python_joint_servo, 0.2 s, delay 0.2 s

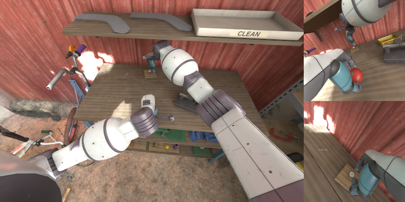R joints 84 -6 -58 48 39 -56 12, 901 244 853, 0 0 -100, 83 56 0, 15, tips 24 33 133, 26 83 135, 9 54 93. L joints 32 33 -42 134 -16 -95 75, 559 133 858, 29 -5 -95, -86 -45 -24, 50, tips 22 -22 153, 34 -92 155, 9 -93 154. Torso joints 482. Base. Camera 186 22 1438, 59 18 -79, 29 -96 0
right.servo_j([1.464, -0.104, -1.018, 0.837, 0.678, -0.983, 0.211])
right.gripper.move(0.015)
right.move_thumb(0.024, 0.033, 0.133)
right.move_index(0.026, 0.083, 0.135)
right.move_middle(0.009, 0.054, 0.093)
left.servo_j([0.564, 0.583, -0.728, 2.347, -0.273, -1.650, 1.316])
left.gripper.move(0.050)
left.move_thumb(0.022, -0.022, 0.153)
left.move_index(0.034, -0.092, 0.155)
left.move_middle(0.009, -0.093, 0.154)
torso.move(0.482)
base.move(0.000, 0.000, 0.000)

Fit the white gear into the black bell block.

right.servo_j([1.473, -0.114, -1.031, 0.816, 0.693, -0.971, 0.220])
right.move_thumb(0.024, 0.034, 0.133)
right.move_index(0.025, 0.083, 0.135)
right.move_middle(0.009, 0.054, 0.092)
left.servo_j([0.563, 0.584, -0.728, 2.346, -0.271, -1.648, 1.317])
left.gripper.move(0.035)
left.move_thumb(0.025, -0.048, 0.148)
left.move_index(0.033, -0.080, 0.153)
left.move_middle(0.009, -0.080, 0.151)
